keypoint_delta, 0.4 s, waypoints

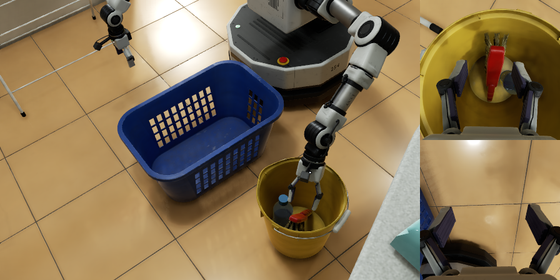R -478 1172 1415, 0 100 0, -57 0 82, 96. L 155 1182 697, -24 84 -49, -89 2 45, 63. Camera 1467, -8 77 63, 99 11 0

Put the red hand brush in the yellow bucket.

R500500500500500499500500499 L494415493513514521512513521
